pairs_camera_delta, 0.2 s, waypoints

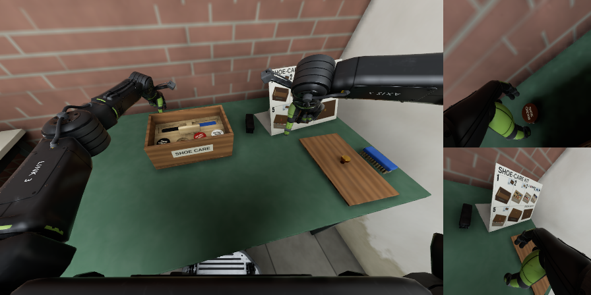R 235 -74 492, 2 66 75, 64 -59 50, 65, tips 15 7 124, 24 87 125, 6 87 125, -10 40 66, -21 39 60. L -301 -187 757, -1 66 75, 21 74 -64, 70, tips 15 -5 125, 23 -90 126, 6 -90 125, -10 -40 66, -21 -39 59. Base. Head 0 49. Camera 530, 0 -66 -75

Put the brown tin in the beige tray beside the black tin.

R: position x=+0 y=+0 z=+0 rotation rx=-0.1 ry=+0.2 rz=+0.0 grip=-1 thumb thumb_x=+0 thumb_y=+0 thumb_z=+0 index index_x=+0 index_y=+0 index_z=+0 middle middle_x=+0 middle_y=-1 middle_z=+0 ring ring_x=+0 ring_y=+0 ring_z=+0 little little_x=+0 little_y=+0 little_z=+0 | L: position x=+1 y=+4 z=+4 rotation rx=+0.0 ry=+0.3 rz=-0.1 grip=+4 thumb thumb_x=+0 thumb_y=+2 thumb_z=+0 index index_x=+0 index_y=-1 index_z=+0 middle middle_x=+0 middle_y=-1 middle_z=+0 ring ring_x=+0 ring_y=+0 ring_z=+0 little little_x=+0 little_y=+0 little_z=+0 | base forward=+0 left=+0 turn_left=+0.0 | head pan=-0.2 tilt=+0.0
